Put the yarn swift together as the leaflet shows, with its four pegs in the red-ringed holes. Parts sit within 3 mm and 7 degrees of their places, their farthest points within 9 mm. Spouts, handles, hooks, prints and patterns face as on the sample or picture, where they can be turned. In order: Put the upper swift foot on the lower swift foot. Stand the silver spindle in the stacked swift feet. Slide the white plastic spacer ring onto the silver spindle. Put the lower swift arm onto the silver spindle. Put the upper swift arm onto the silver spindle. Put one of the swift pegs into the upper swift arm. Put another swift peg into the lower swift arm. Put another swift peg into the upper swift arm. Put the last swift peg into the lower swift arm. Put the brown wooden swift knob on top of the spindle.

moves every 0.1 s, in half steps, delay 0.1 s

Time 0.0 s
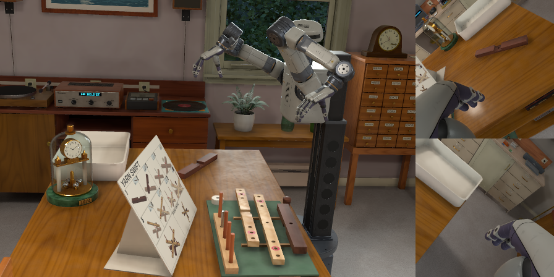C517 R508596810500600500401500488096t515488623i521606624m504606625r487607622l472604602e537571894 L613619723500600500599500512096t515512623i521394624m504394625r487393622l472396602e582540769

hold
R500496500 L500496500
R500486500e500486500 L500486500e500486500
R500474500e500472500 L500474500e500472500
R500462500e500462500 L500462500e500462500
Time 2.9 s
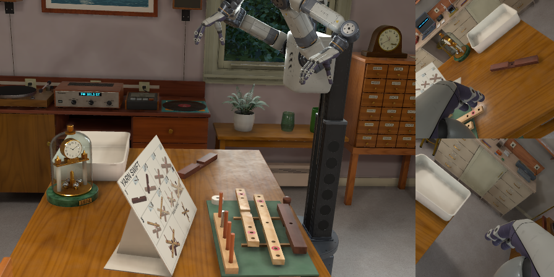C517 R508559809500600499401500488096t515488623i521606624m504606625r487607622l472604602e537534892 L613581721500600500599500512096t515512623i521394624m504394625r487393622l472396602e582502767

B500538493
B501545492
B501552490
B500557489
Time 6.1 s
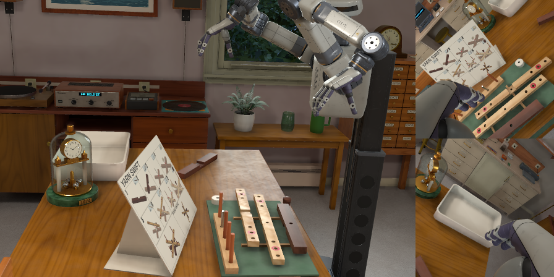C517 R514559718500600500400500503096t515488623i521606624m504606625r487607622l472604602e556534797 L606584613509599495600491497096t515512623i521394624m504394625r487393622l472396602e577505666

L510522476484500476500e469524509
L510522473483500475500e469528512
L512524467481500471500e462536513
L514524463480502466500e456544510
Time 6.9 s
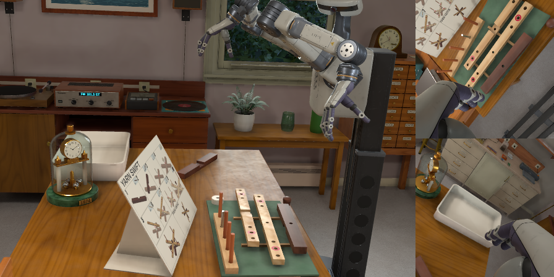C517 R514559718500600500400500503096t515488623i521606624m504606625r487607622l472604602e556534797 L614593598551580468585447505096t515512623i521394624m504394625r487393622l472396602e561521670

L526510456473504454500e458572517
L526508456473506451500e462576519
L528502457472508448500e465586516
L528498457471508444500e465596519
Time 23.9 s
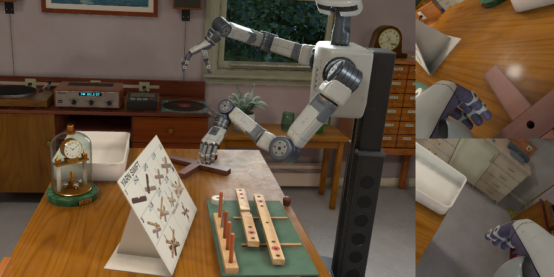C517 R494590805500600500400500503096t515488623i521606624m504606625r487607622l472604602e578561860 L511665719497600501556501583034t515478624i521430626m504428625r487428621l472427609e583641685

L510470398499522499500t500491498i500506498m500502499e521500398
L510474395497522500500t500497499i500503499m500501500e528496399
L511478394497522500500t501490498i500505499m500503500e534490396
L510478395499522499500t500500501i500499501m500500501
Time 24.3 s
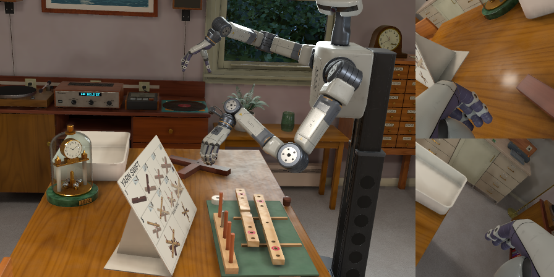C517 R494589805500600500400500503096t515488623i521606624m504606625r487607622l472604602e578561860 L514658694497600500570502571024t515472623i521434624m504431625r487431621l472428609e589640658

L510478395499522499500t500504501i500497501
L511478394497522500500
L511478394499522501500
L510478395499522501500e553456406
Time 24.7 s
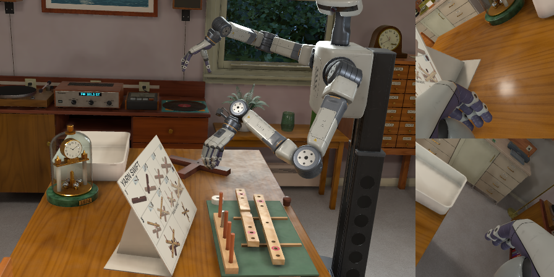C517 R494589805500600500400500503096t515488623i521606624m504606625r487607622l472604602e578561860 L516654674498600499580503560028t515474624i521432625m504431625r487431621l472428609e596636643

L510478392497522500500
L511480394499522499500
L511480394500522500500
L511478394499522501500
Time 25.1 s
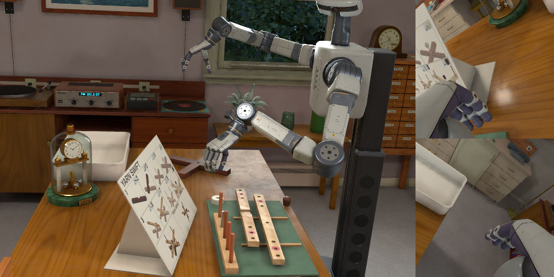C517 R494589805500600500400500503096t515488623i521606624m504606625r487607622l472604602e578561860 L518650652498600498589503546029t515475624i521432625m504431625r487431621l472428609e608626624

L511478394499522501500
L510478395499522501500
L510478395497522500500
L510480395497522500500
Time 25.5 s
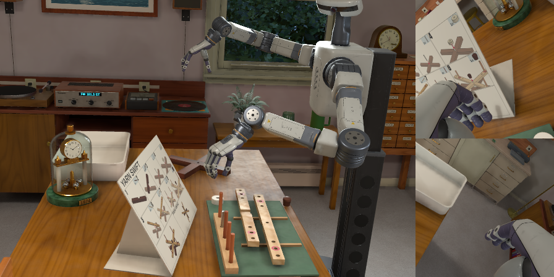C517 R494589805500600500400500503096t515488623i521606624m504606625r487607622l472604602e578561860 L520645629497600497595504530029t515475624i521432625m504431625r487431621l472428609e621611610

L510480395499522501500
L510484395499522501500
L513496392499522501500
L511514397499522501500
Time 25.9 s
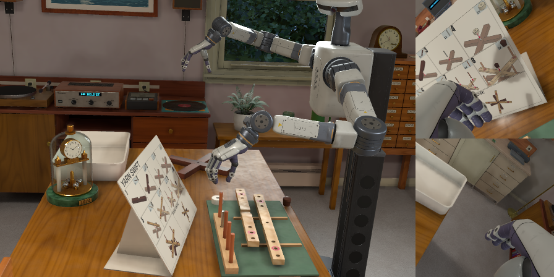C517 R494589805500600500400500503096t515488623i521606624m504606625r487607622l472604602e578561860 L522641606495600497599505514029t515475624i521432625m504431625r487431621l472428609e630599604

L509538416499520501500
L506554442499518501500
L504552470497512500500
L501538490497508500500
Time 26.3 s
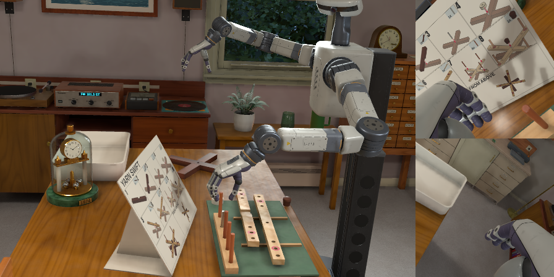C517 R494589805500600500400500503096t515488623i521606624m504606625r487607622l472604602e578561860 L524649590494600497600506500029t515475624i521432625m504431625r487431621l472428609e632600604

L500518500
hold
hold
L500500500
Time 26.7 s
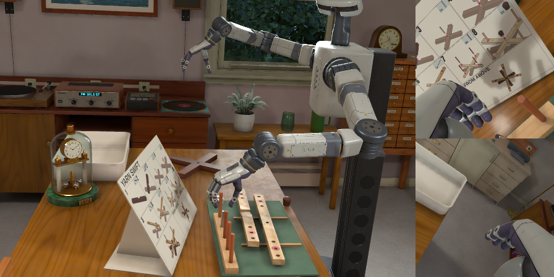C517 R494589805500600500400500503096t515488623i521606624m504606625r487607622l472604602e578561860 L524653590494600497600506497029t515475624i521432625m504431625r487431621l472428609e631601605

L500502500t500496501i500505500m500505500r500505500l500505500
L500510500
L500522500t500496500m500505500l500505500
L500538500t500497499m500502499
L500548500t500492498i500504499m500502499
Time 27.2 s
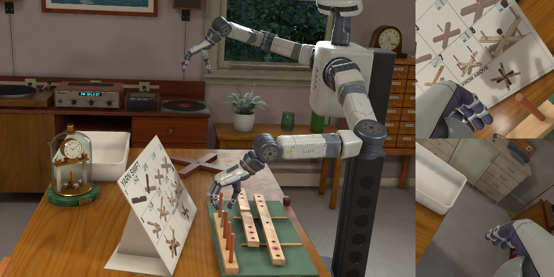C517 R494589805500600500400500503096t515488623i521606624m504606625r487607622l472604602e578561860 L524655590494600496600506497021t515472625i521436625m504435625r487435621l472433609e631602605

L500540500t500499500i501500500m500501500
L500524500t500498500i500504500m500504500r500504500l500505500
L500512500t500499501
L500506500i500505500m500505500r500505500l501505500
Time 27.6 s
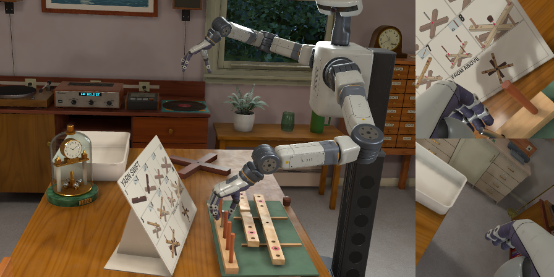C517 R494589805500600500400500503096t515488623i521606624m504606625r487607622l472604602e578561860 L524663590494600497600506497015t515468624i521438625m504438625r487436621l472435609e630606607

L500504500t500497500i500505500m500504500r500505500l501505500
Lt499496500i500505500m500504500r500505500l500505500
Lt499496500i500505500m500505500r500505500l500505500
Lt500496500i500505500m500504500r500505500l500505500
